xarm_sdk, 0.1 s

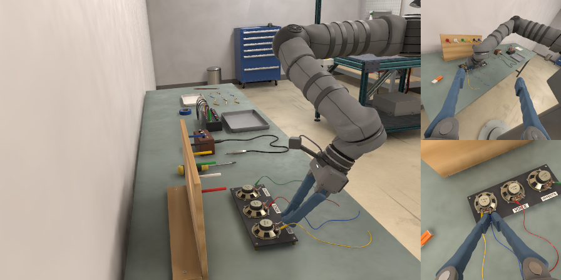R 580 -220 45, 40 -37 -84, -68 -73 0, 4. L 392 79 296, 16 -94 -29, -97 -20 11, 124. Camera 1100 205 505, -55 -75 -37, -79 61 -6
right.set_servo_cartesian([579.7, -219.8, 45.2, 180.0, -32.6, -42.7])
right.set_gripper_position(27)
left.set_servo_cartesian([391.6, 79.0, 295.8, 159.3, -72.1, -58.8])
left.set_gripper_position(850)

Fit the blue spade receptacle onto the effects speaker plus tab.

right.set_servo_cartesian([578.0, -218.7, 46.3, 180.0, -32.5, -42.7])
right.set_gripper_position(3)
left.set_servo_cartesian([391.6, 78.8, 295.8, 159.3, -72.1, -58.9])
